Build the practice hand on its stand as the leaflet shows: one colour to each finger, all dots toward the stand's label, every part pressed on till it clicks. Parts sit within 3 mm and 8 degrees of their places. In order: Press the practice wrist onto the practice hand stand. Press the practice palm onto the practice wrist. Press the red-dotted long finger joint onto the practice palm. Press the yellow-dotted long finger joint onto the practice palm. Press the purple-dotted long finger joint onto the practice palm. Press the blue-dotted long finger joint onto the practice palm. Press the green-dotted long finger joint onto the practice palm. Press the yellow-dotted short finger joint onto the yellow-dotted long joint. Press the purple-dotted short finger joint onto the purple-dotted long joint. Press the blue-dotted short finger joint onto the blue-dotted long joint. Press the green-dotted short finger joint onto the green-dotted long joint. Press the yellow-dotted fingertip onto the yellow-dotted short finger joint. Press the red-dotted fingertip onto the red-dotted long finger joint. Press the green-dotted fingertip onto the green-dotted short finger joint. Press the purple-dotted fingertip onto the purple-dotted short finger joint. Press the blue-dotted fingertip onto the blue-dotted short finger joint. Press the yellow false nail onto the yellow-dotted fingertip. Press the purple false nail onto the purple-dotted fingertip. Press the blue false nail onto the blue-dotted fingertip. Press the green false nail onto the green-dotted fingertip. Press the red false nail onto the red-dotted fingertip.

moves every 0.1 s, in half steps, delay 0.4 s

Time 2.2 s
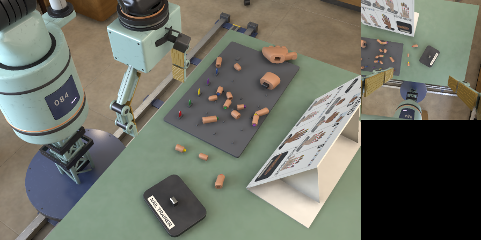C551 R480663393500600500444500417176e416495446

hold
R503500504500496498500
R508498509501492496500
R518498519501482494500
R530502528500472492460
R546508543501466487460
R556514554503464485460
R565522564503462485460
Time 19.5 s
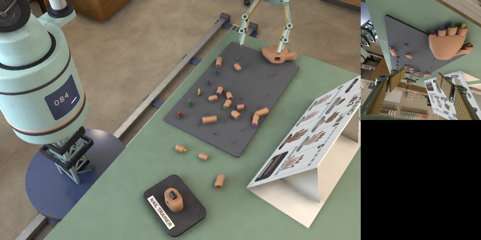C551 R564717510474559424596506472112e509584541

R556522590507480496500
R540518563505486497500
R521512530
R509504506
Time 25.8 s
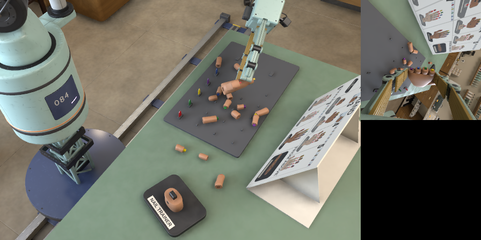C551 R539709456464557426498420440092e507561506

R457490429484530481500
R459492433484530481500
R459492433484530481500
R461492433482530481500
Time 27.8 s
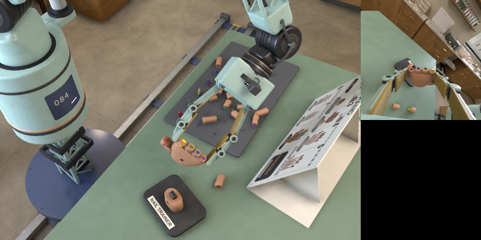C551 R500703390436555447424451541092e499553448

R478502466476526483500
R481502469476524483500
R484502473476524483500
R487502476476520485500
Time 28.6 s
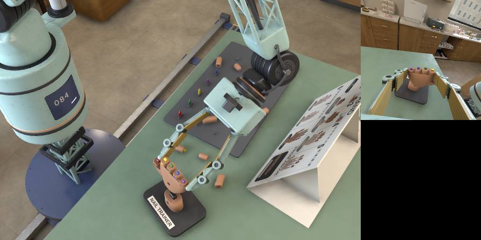C551 R491704375432557454439490579092e495553434

R498500498498502498500
R500500498500502498500
hold
hold
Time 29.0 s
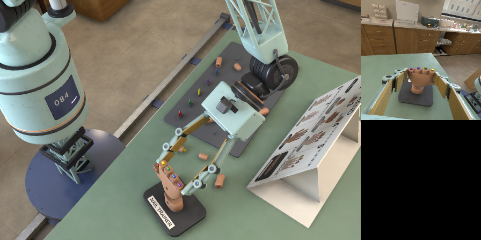C551 R490704373432557454443498582092e494553433

hold
hold
hold
R498502500
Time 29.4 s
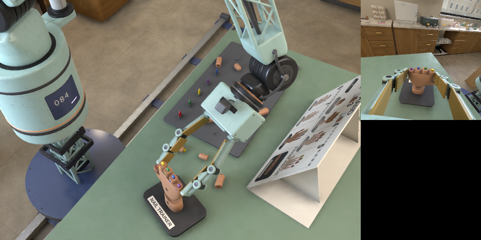C551 R490704373432557455444499583092e494553433

R496504503
R498508502
R500510500
R500512500
R498512500
R500510500
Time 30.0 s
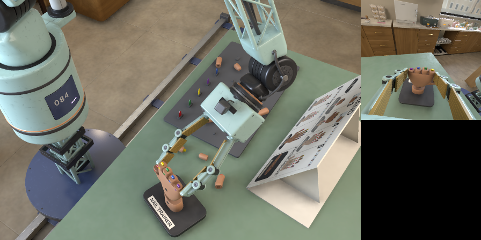C551 R490705373432557455444499583092e495553433

R500510500
R500510502
R500512500
R500508500500500500500
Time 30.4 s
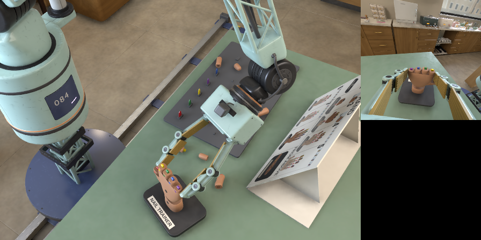C551 R489708373432557455444499583092e496555432

hold
hold
hold
hold
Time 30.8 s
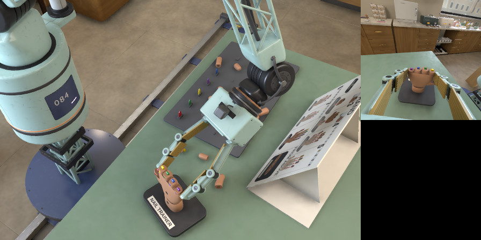C551 R490710373432557454444499583092e497557432

R500502500
R500506500
R500510500
R500510500
R500514500
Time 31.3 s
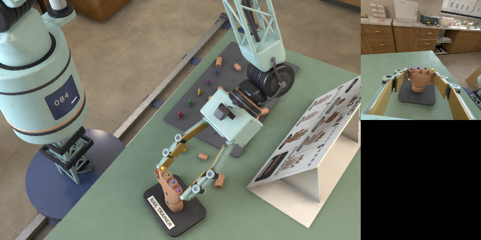C551 R490710373432558454444499583092e497557432

R498520500
R500500500500500500500
hold
hold
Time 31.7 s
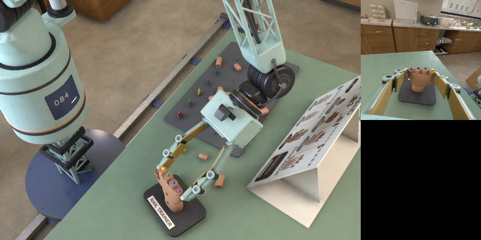C551 R490711373432557454444499583093e498558432

hold
hold
hold
R500498500500500500514
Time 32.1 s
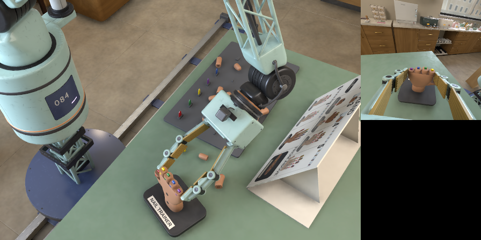C551 R490711373432557454444500583093e498558432

R498498500
hold
R500502500
hold
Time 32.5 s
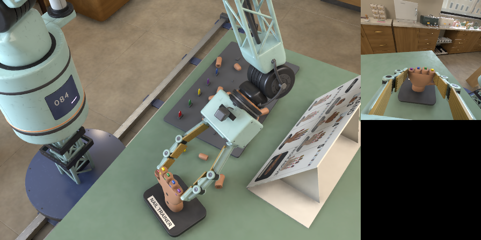C551 R490711373432557454444500583092e497558432

hold
hold
R505496503
R512490508
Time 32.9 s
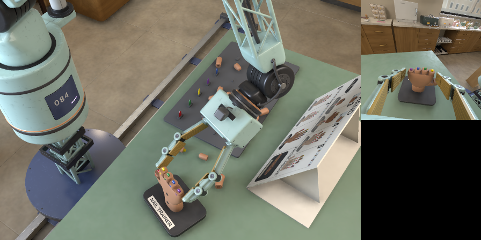C551 R490711373432557454444500583107e497558432

R521482514
R528476519502500498500
R534474524503500495500
R535474529505502493500
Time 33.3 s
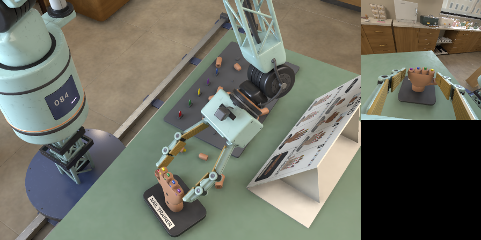C551 R491710374432557454444500583107e498557433

R539482539511504485500
R545488548516504478460
R552494561519504474460
R560502573522504471460
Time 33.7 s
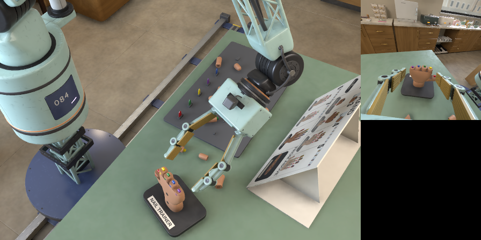C551 R497705379434560455444500583107e496553437

R566508580522506471460
R568510582521506471460
R571516583521506473460
R569516584521506473460
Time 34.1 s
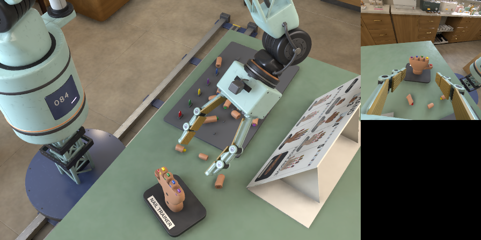C551 R508704391444574464446499584094e491544443

R568518582521504473471
R567522584521504473500
R565526584522504471500
R564530583522506471500
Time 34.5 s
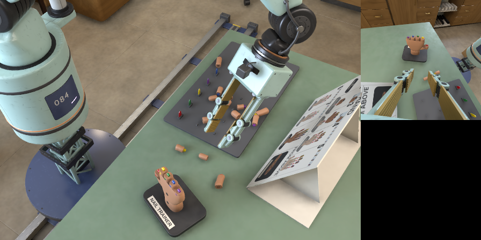C551 R522707408457587476448498585036e489540449

R564532583524506468500
R564536579526504468500
R553538569526504466500
R544536556526506468500
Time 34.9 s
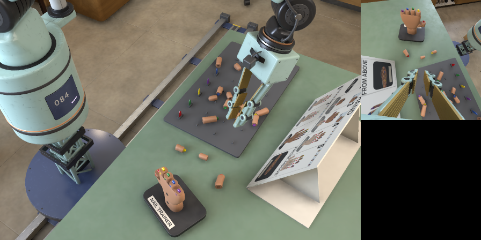C551 R535712426472595488450497586022e488538454

R528526535519504475500
R513514514511504485500
R503504504506502491500
R500502502
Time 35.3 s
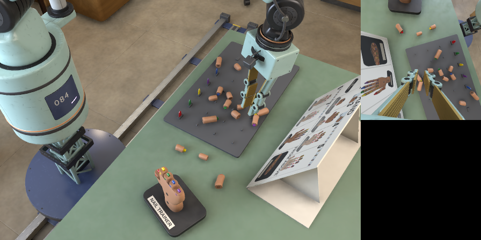C551 R547719441492600502451494587022e488538454

R500502500504500497500
hold
hold
hold
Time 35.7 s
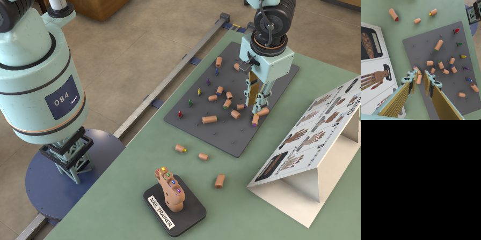C551 R548721443499600507452493587022e488537453

hold
hold
R500496502
R500488500e500488500
